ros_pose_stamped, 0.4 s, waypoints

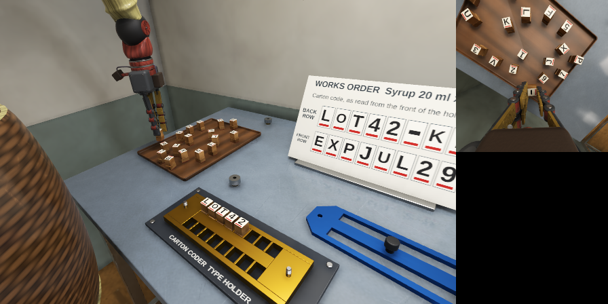R 571 15 78, 0 -1 -100, -97 -23 0, 19. Base. Camera -24 -451 370, 81 33 -49, 32 -94 -9
pose: {position: {x: 0.5709, y: 0.0146, z: 0.0779}, orientation: {x: 0.784, y: -0.621, z: 0.001, w: 0.002}}
gripper: {position: 0.0191}
base: {forward: 0.0000, left: 0.0000, turn_left: 0.000}

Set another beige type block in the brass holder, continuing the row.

pose: {position: {x: 0.5272, y: -0.0428, z: 0.1079}, orientation: {x: 0.752, y: -0.659, z: -0.001, w: 0.001}}
gripper: {position: 0.0113}
base: {forward: 0.0001, left: -0.0001, turn_left: 0.000}
